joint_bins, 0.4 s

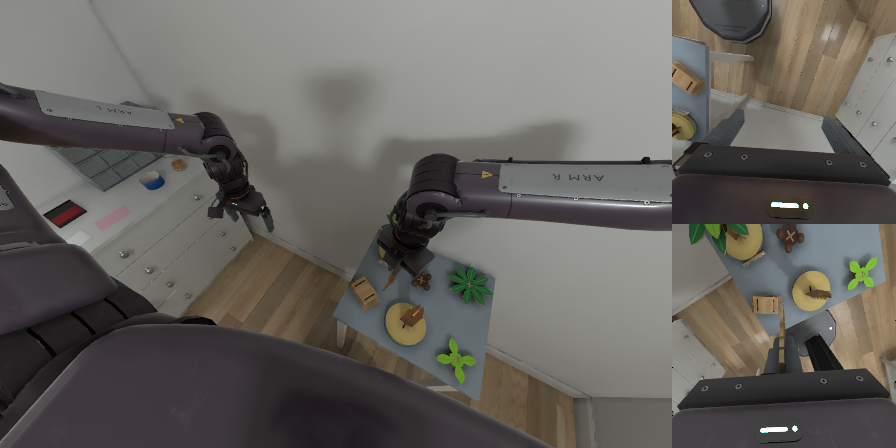R joints 106 19 -111 110 -70 8 33, 403 -31 338, 1 0 -100, -54 -84 0, 4. L joints -42 121 18 108 -57 13 129, 428 389 317, 0 0 -100, 0 100 0, 110. Torso joints 901. Base. Camera 127 27 844, 57 19 -80, 32 -95 0

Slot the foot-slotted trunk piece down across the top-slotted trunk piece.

166 182 113 179 128 143 77 0 127 128 128 127 129 128 127 255 129 128 128 128
